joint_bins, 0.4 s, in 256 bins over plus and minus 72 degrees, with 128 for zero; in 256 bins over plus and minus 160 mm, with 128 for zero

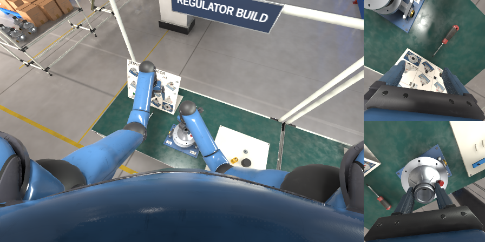R joints -30 7 103 0 -109 -106, 420 -17 193, 0 0 -100, -69 -73 0, 52. L joints -4 31 75 0 -106 4, 613 176 235, 0 0 -100, 0 100 0, 94. Torso joints 845. Base. Camera 94 1 942, 45 1 -89, 2 -100 0

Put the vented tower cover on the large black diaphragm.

123 126 128 128 130 106 113 128 128 128 128 128 128 255 128 128 128 128
